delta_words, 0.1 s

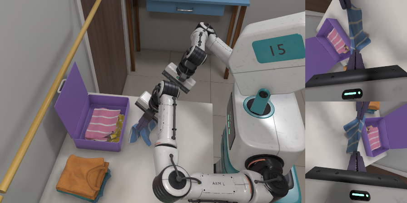R 30 894 810, -51 85 -11, -77 -40 50, 3. L -51 893 675, -38 91 14, 77 40 -51, 2. Base. Camera 1054, 0 74 67, 100 0 0

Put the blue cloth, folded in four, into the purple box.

R left 12 down 1 away 14 tipaway 3 ccw 5 tipleft 2 open 2 L right 4 down 2 away 6 tipaway 3 ccw 5 tipleft 3 close 2 B500500500
